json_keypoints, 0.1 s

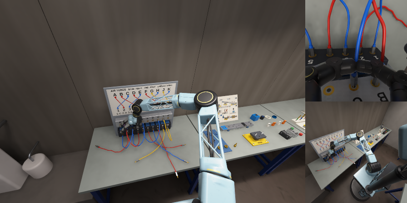R 770 259 191, 10 26 -96, -11 96 25, 0, tips 0 -11 157, 30 95 176, 0 7 159, -30 95 176. Base. Head -9 36. Camera 27 190 1003, 80 -12 -58, -15 -99 0
{"arm": {"points": [757.9, 227.7, 305.7, 770.8, 249.8, 188.1, 768.7, 269.1, 193.2], "thumb": [0.0, -10.8, 156.8], "index": [30.3, 94.8, 176.4], "middle": [0.0, 7.0, 158.9], "ring": [-30.3, 95.1, 176.3]}, "base": [0.0, 0.0, 0.000], "head": [-0.151, 0.621]}

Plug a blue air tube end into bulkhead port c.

{"arm": {"points": [761.4, 229.3, 305.6, 774.2, 251.4, 187.9, 772.0, 270.6, 193.0], "thumb": [0.0, 4.1, 146.8], "index": [30.3, 94.9, 176.2], "middle": [0.0, -17.7, 141.1], "ring": [-30.3, 94.7, 176.5]}, "head": [-0.154, 0.622]}
